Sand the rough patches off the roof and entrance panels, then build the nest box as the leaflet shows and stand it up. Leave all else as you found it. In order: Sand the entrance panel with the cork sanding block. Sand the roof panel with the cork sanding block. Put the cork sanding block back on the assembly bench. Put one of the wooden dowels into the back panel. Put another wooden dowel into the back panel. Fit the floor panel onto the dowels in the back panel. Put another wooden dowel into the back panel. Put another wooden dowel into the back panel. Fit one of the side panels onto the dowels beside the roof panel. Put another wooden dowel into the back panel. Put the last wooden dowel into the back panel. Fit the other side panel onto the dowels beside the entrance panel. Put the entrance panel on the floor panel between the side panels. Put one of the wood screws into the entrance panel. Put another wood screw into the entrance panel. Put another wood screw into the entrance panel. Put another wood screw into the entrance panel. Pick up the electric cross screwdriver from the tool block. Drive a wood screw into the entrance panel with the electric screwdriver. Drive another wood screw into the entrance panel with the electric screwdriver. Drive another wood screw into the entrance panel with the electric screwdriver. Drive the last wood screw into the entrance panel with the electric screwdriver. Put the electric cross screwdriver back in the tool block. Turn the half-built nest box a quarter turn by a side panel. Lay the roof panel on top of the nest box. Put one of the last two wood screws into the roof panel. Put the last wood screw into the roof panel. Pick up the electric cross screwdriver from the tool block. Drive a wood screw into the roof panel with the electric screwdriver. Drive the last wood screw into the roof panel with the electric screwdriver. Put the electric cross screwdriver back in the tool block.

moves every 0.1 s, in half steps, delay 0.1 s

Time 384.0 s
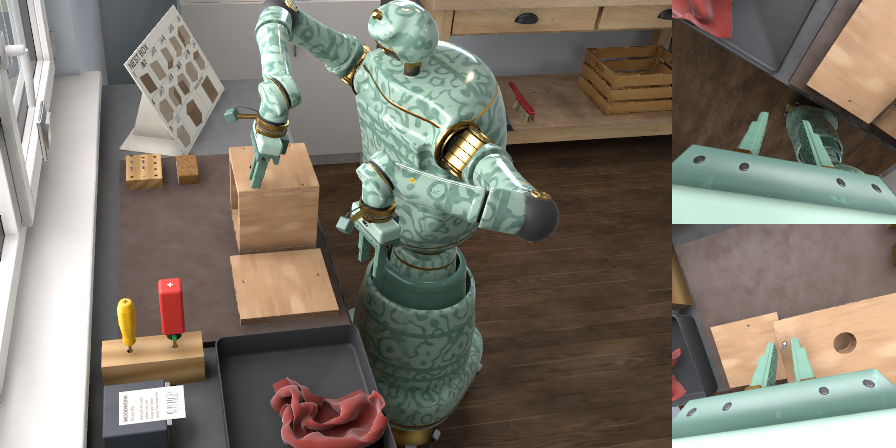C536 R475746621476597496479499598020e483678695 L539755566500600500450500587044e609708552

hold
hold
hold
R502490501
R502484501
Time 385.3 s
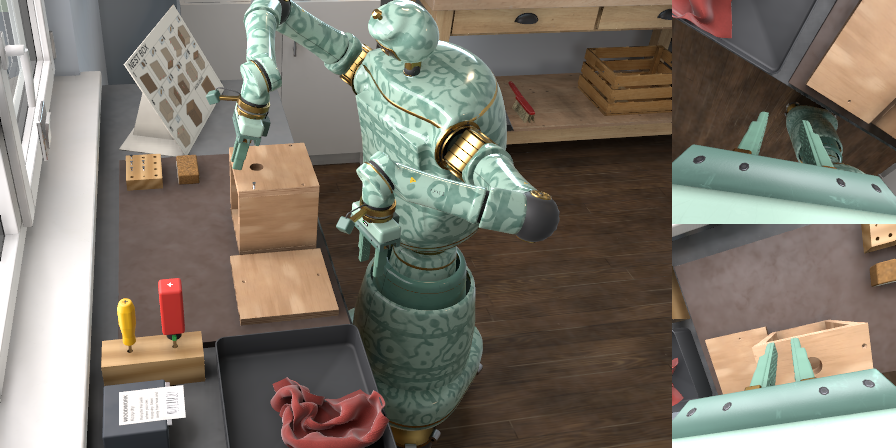C536 R459744635476597495479500598020e473680712 L539755566500600500450500587044e609708552

R411546580501500503500
R413546581
R414544579499500502500
R411546580499500502500e476536567
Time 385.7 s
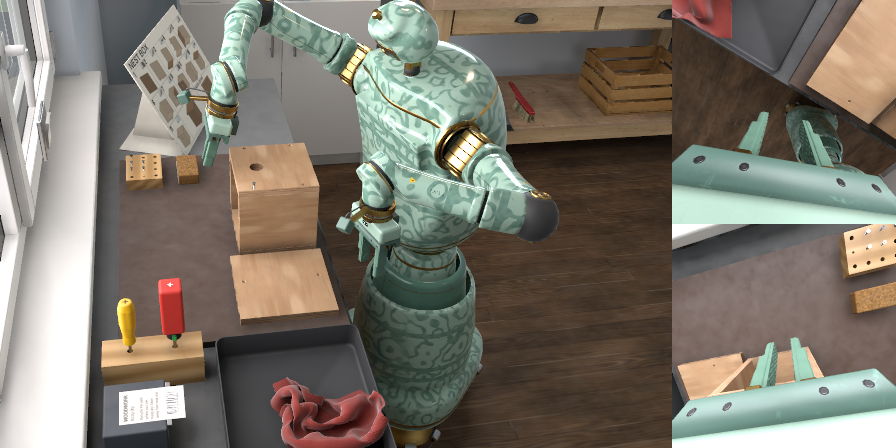C536 R441754652475597495479500598020e465689728 L539755566500600500450500587044e609708552

R411546580e481538563
R414544579501500503500
R413546581
R411546580500502504500
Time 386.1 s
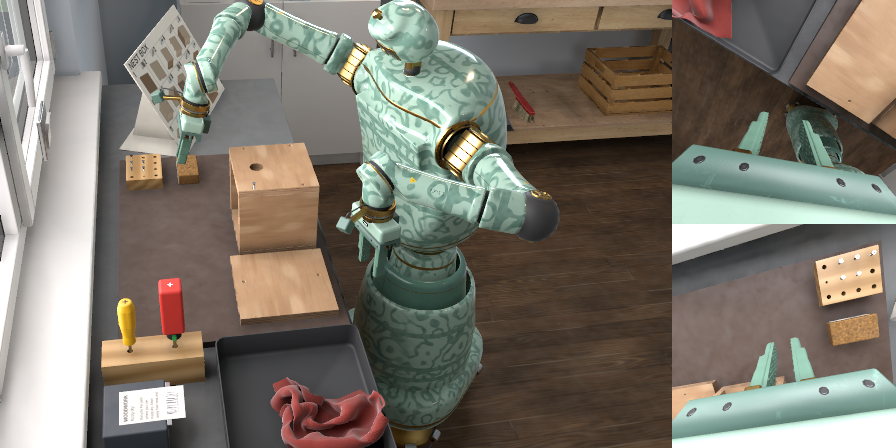C536 R426763667475597494478500598020e462695738 L539755566500600500450500587044e609708552

R413546581
R413546581
R420554571
R434558561
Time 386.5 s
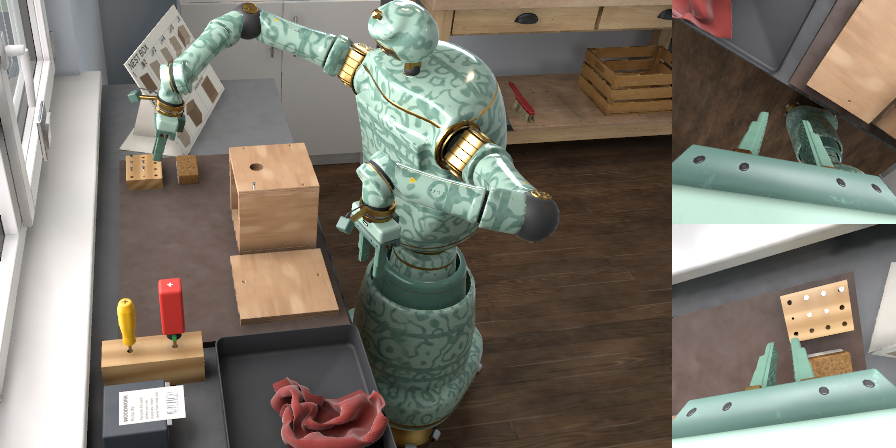C536 R405774686474596494479500598020e459708748 L539755566500600500450500587044e609708552

R461538535501500503500
R487512511
hold
R501498498499500502500
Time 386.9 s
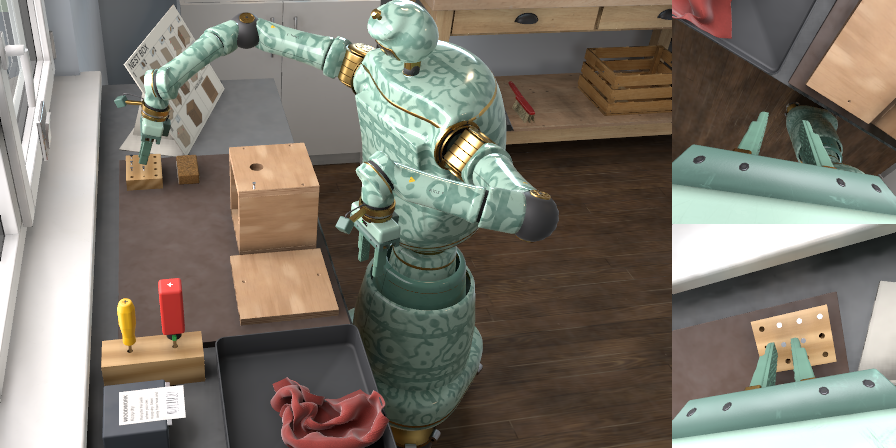C536 R399781692474596495479500598020e459712749 L538755566500600500450500587044e609708552

hold
hold
hold
R503496499
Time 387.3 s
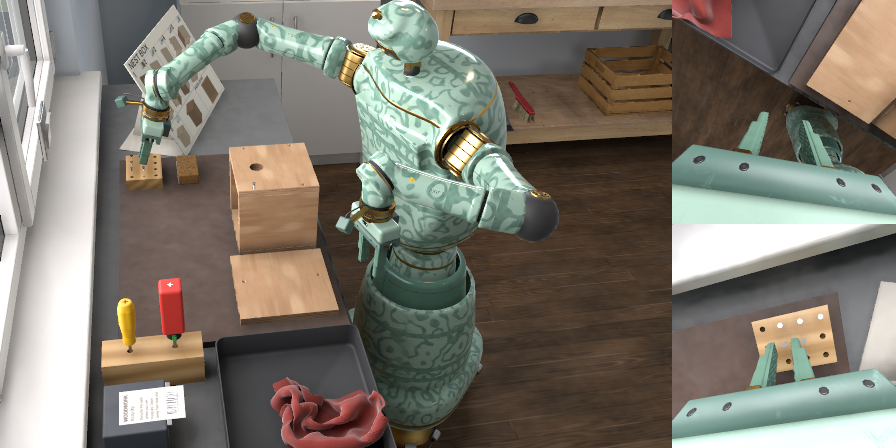C536 R399781692473596494479500598020e459712749 L538755566500600500450500587044e609708552

R503506499
R503520499
R503528499
R502526501
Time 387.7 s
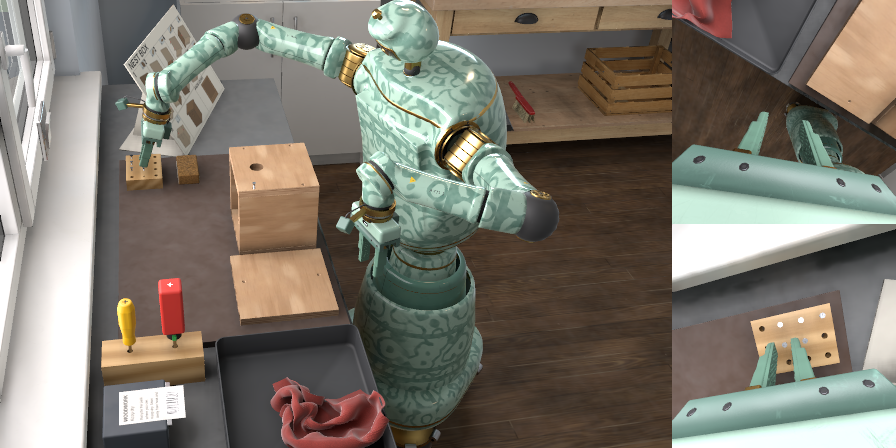C536 R399785692473596494479500598020e459713749 L538755566500600500450500587044e609708552

R500516500
hold
hold
R502500501500500500480
hold
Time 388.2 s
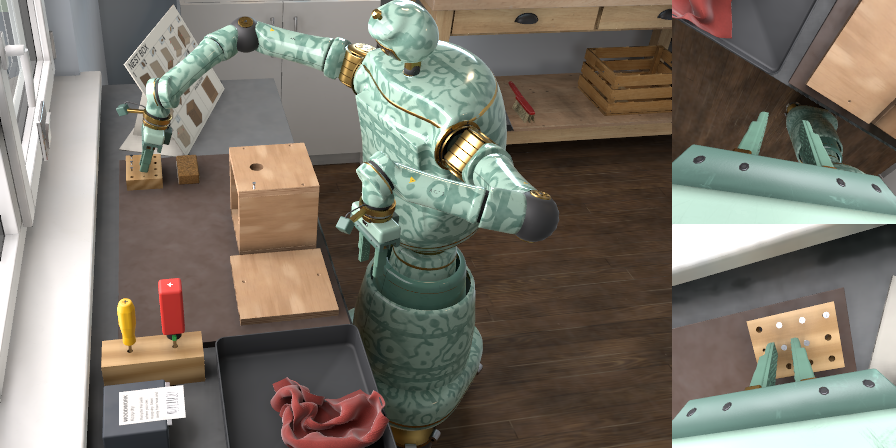C536 R399787691473596494478500598020e458714749 L538755566500600500450500587044e609708552

hold
hold
hold
hold
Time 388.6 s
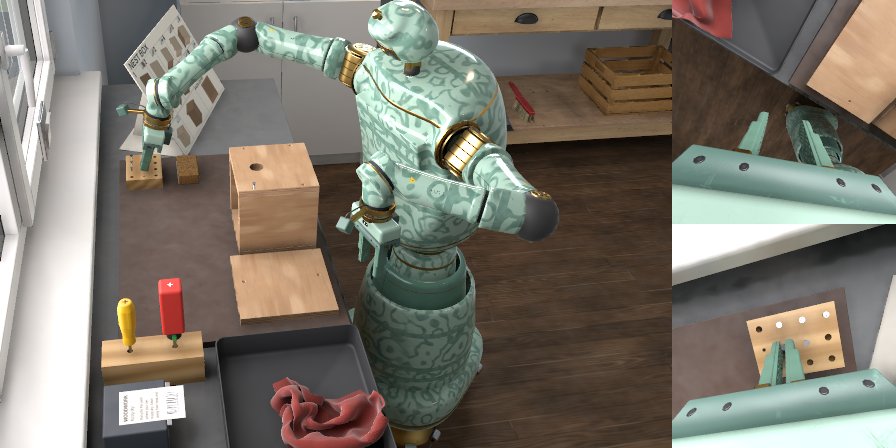C536 R399787692473596494478500598006e458714749 L539755566500600500450500587044e609708552

R502482501e501486498
R502466501
R503456499
R502452501
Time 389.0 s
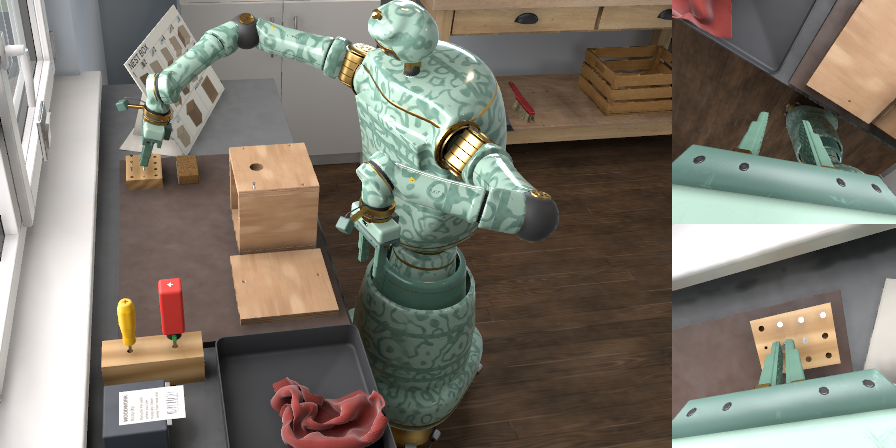C536 R399782692473596494479500598006e459711749 L539755566500600500450500587044e609708552

R500424500
R502394501
R503374502
R507374500e516446496
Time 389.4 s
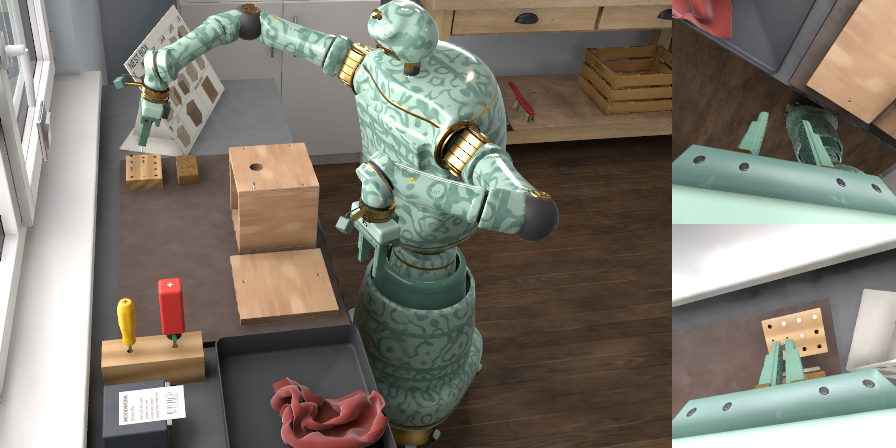C536 R399765692473596494478500598006e460706750 L538755566500600500450500587044e609708552

R520380491498496499500e517442491
R538390479500488500500
R566420460500480500500
R592454443501474498500
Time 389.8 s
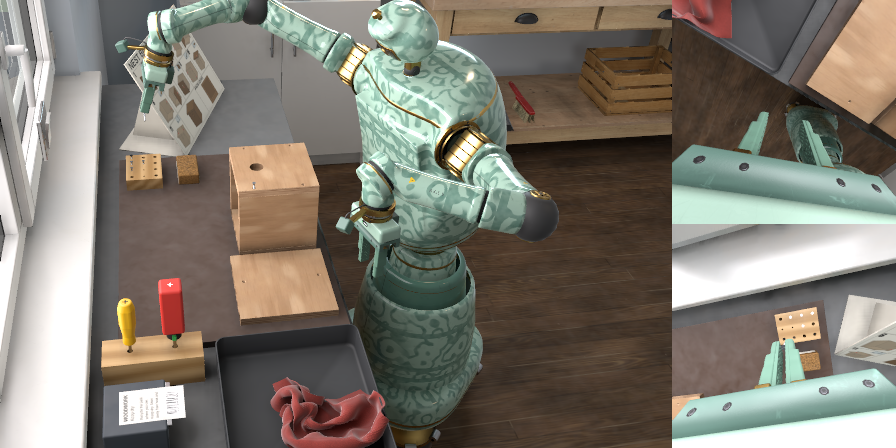C536 R406740687473596492471500596006e465693750 L539755566500600500450500587044e609708552

R606480435501470498500
R609490434501468498500
R610496433500468500500
R610498433500468500500
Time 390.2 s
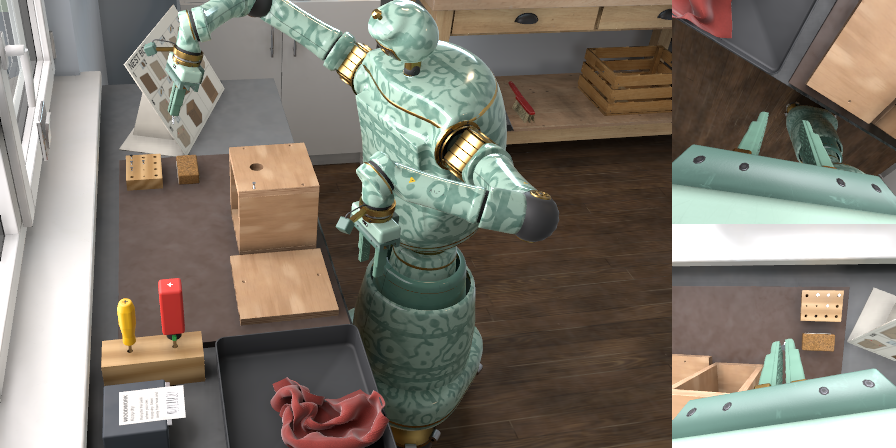C536 R428737673475596487451500587006e466689749 L539755566500600500450500587044e609708552

R613498432500468500500e507476472
R612498434499468497500e507476465
R613498432499468497500e507476457
R612498434500468500500
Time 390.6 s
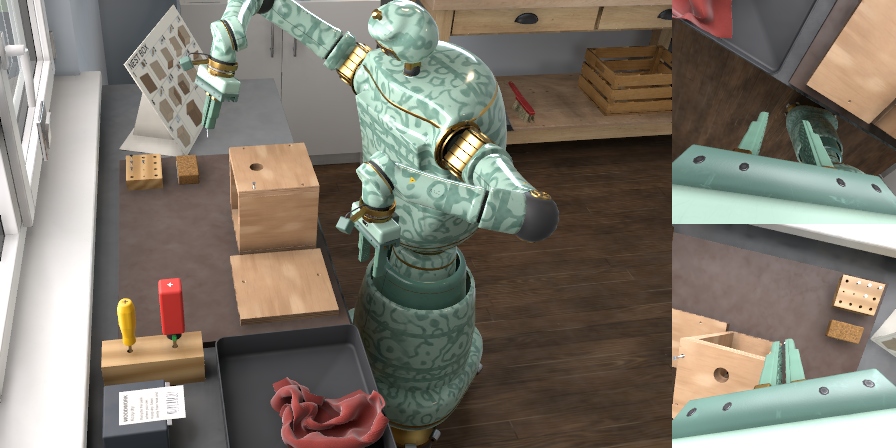C536 R450737659479596482433500574006e468684742 L538755566500600500450500587044e609708552

R612498434500468500500
R613498432498466499500
R613498432499466497500
R612498434499468497500
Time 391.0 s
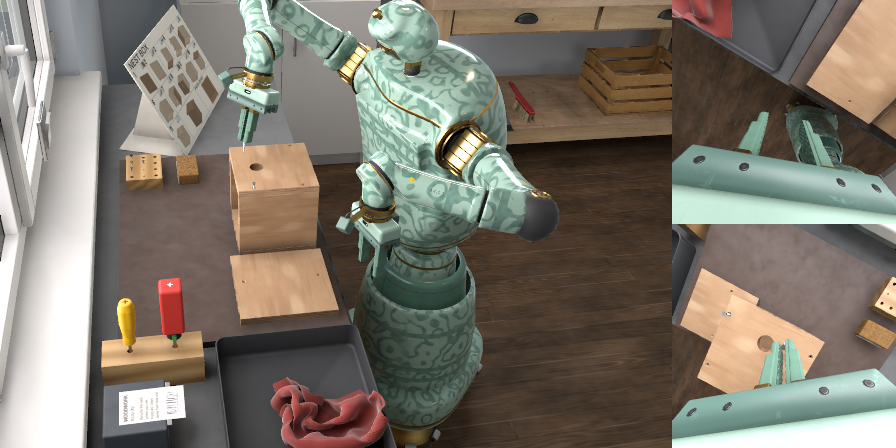C536 R473736645484596477417499556006e470680729 L538755566500600500450500587044e609708552

R612496434498468499500
R611498435500468500500
R603510440500470500500
R590520446498474499500
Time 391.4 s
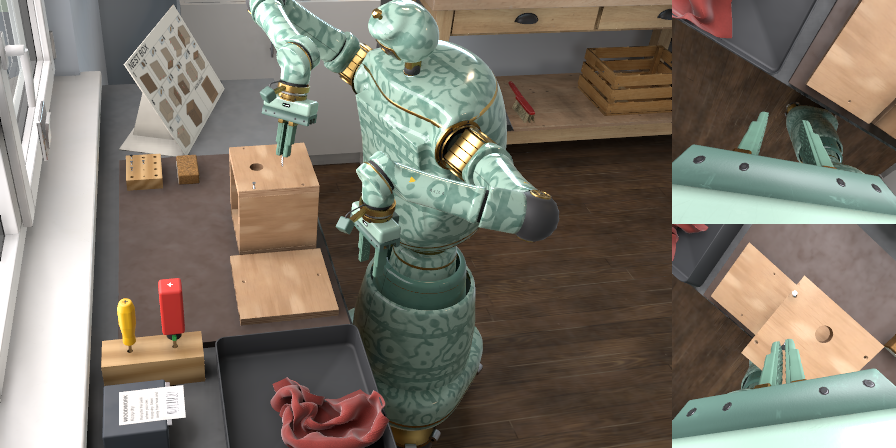C536 R495736631489596475407499536006e475677712 L539755566500600500450500587044e609708552

R556516468498484499500
R522506487
hold
hold
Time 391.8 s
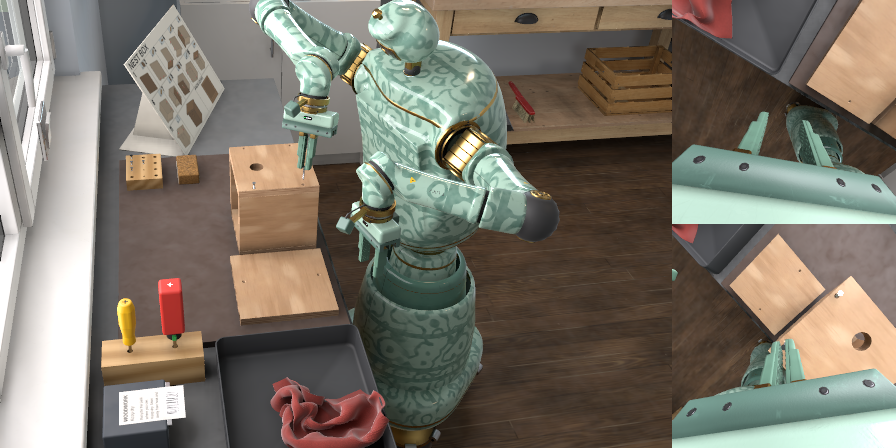C536 R502739627491596474405500530006e476678707 L539755566500600500450500587044e609708552

R499508502496500495500
R499514502493500491500
R499512502494500494500
hold
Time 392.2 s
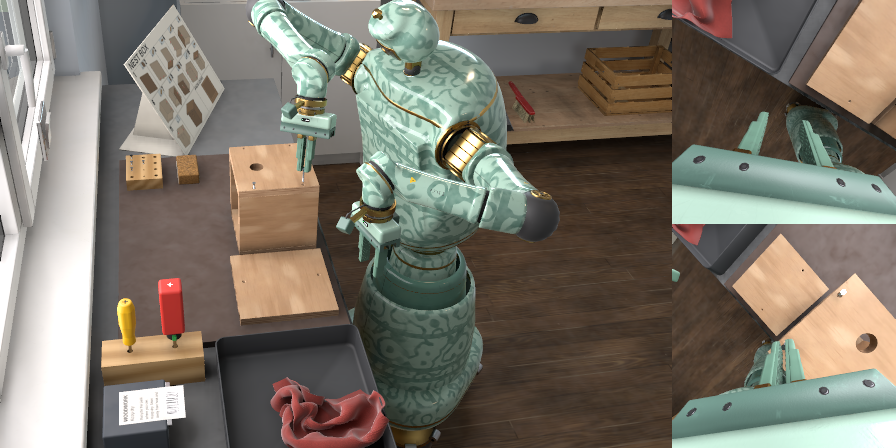C536 R502741627495595471405504530006e473681708 L538755566500600500450500587044e609708552

hold
hold
R499502502
R499504502
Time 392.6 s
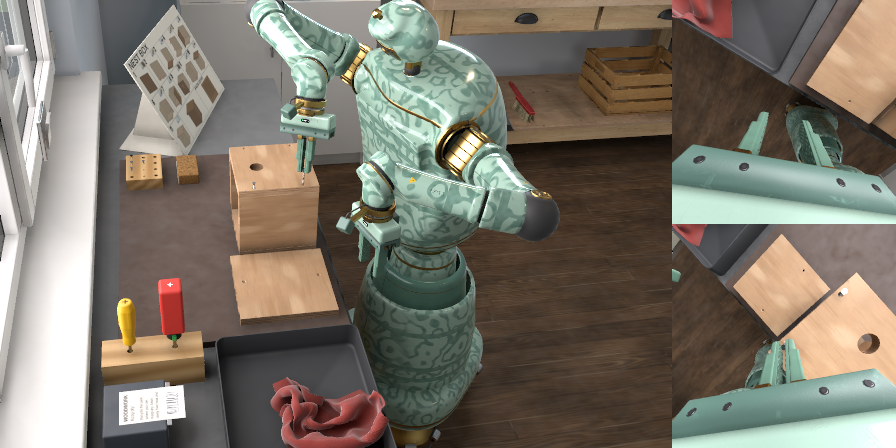C536 R502741627495595471405504530006e473681708 L539755566500600500450500587044e609708552

R500504500
R500506500
R500508500
R500510500
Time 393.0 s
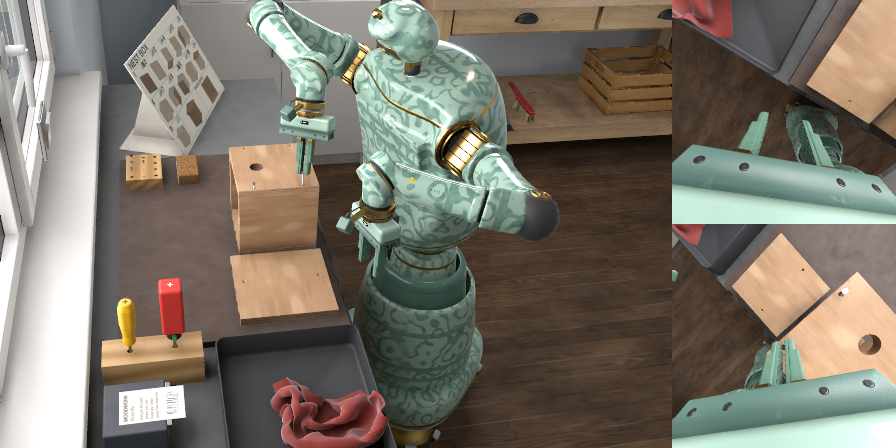C536 R502743627495595471405504530006e473681708 L539755566500600500450500587044e609708552

R500508500
hold
hold
hold
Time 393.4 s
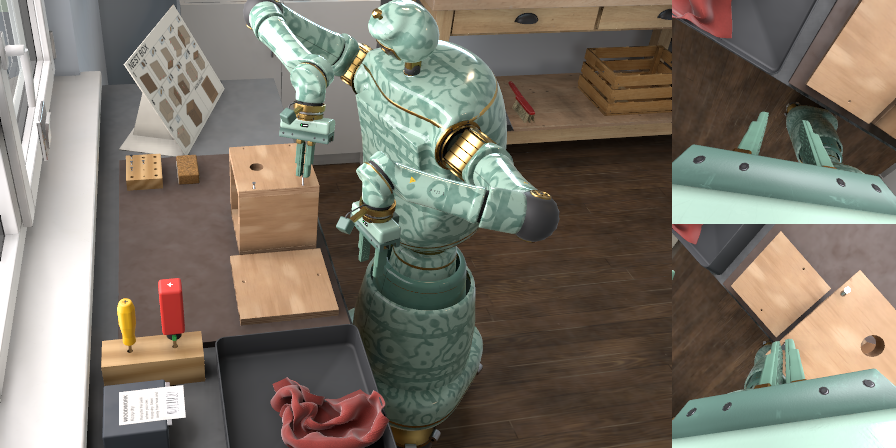C536 R502744627495595471405504530006e473682708 L539755566500600500450500587044e609708552

hold
R502510501
R502518501500500500514
hold
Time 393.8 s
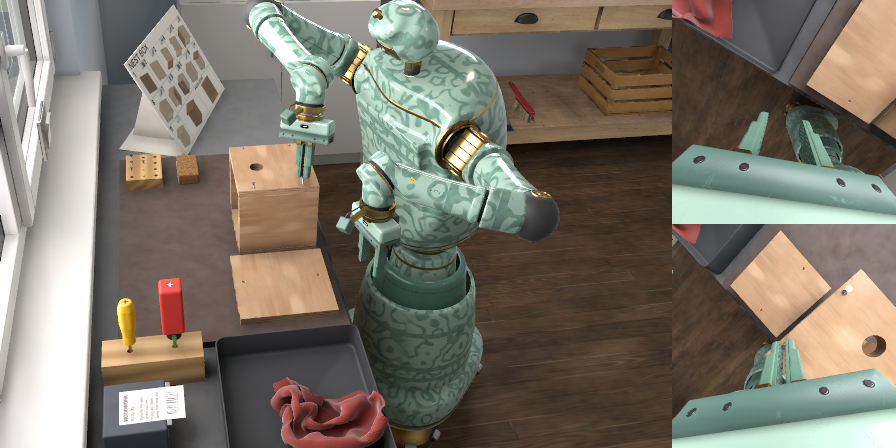C536 R502746627495595471405504530006e472683707 L539755566500600500450500587044e609708552

hold
hold
R500500500
hold
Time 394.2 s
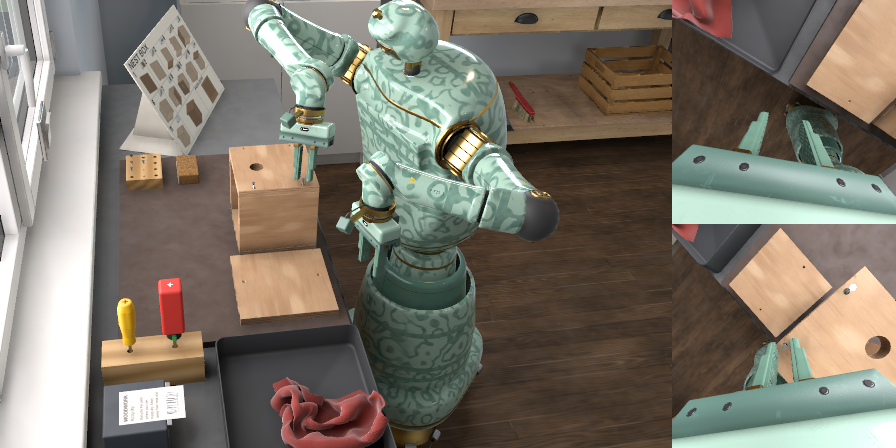C536 R502746627495595471405504530020e472683707 L539755566500600500450500587044e609708552

hold
hold
hold
R501490503
R501484503
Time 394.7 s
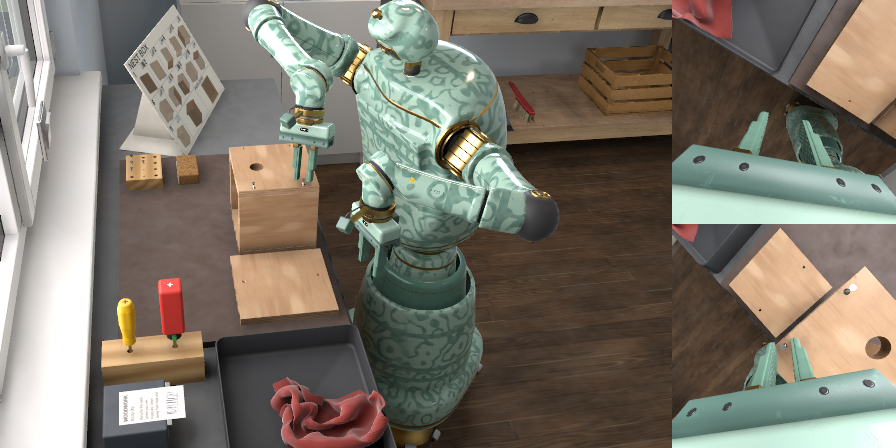C536 R502746627495595471405504530020e472683707 L538755566500600500450500587044e609708552

R502480501
R496478502
R475466518500508500500
R448460537500516500500
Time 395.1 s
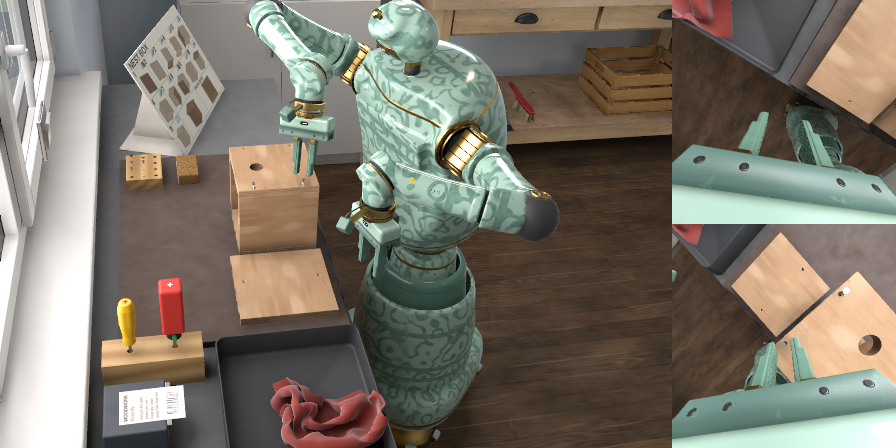C536 R500741628495595471405504532020e473681710 L539755565500600500450500587044e609708552

R421476555500522500500
R403500566502526501500
R395514568502530501500
R394514569502532501500
